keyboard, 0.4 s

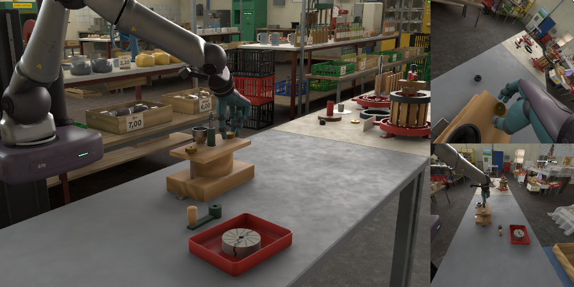R 36 316 1190, 0 100 -1, 53 1 85, 38, tips 15 20 124, 24 73 125, 6 73 125, -10 40 66, -21 39 60. Base. Camera 446, 0 28 96, 100 1 0

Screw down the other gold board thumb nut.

> q50
